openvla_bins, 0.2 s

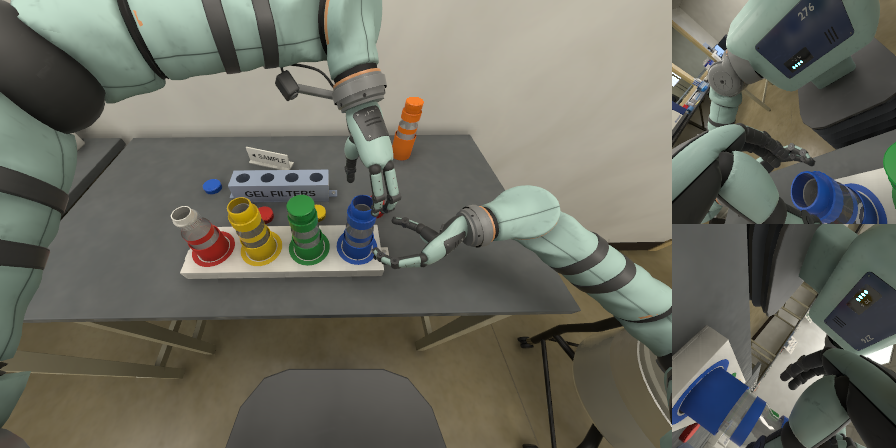R 92 24 389, -83 -22 51, -50 70 -51, 68, tips 13 -1 104, 18 80 105, 3 79 105. L 42 -48 336, -1 59 81, -49 -71 52, 63, tips 13 -1 104, 18 -77 105, 3 -77 106. Base. Head 0 43. Camera 440, 0 -59 -81

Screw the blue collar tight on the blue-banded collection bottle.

128 128 128 128 128 128 216 128 128 128 128 128 128 128 128 128 129 128 128 129 128 127 200 128 128 128 128 128 128 128 128 128 128 128 128 128 128
